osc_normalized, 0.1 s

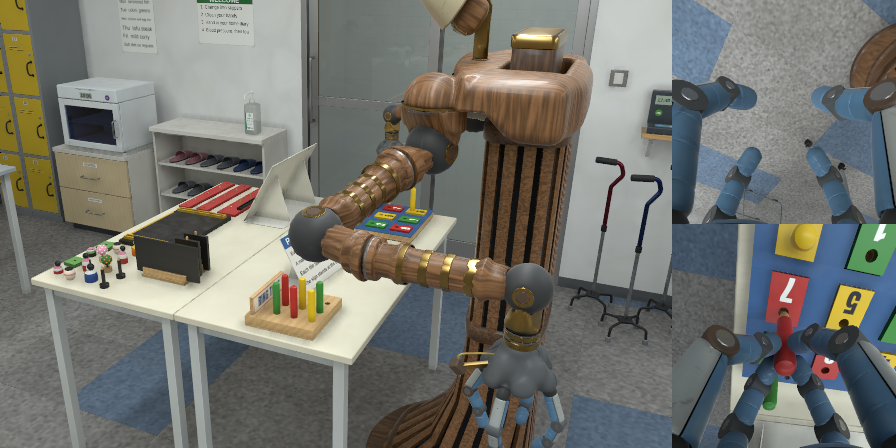R 533 -805 920, 0 0 -100, 56 83 0, 15, tips 0 -17 178, 19 0 178, 0 17 178, -16 0 178. L -225 737 996, 0 0 -100, 97 -23 0, 80, tips 0 49 179, 49 0 179, 0 -50 179, -50 0 179. Base. Camera -312 1719 1755, 37 -85 -37, -92 -40 1

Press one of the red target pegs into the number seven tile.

[0.000, 0.002, -0.028, 0.000, 0.000, 0.000, 1.00, 0.000, 0.000, 0.000, 0.000, 0.000, 0.000, 0.000, 0.000, 0.000, 0.000, 0.000, 0.000, 0.000, 0.000, 0.000, 0.000, 0.000, 0.000, 0.19, 0.000, 0.000, 0.000, 0.000, 0.000, 0.000, 0.000, 0.000, 0.000, 0.000, 0.000, 0.000, 0.000, 0.000, 0.000]
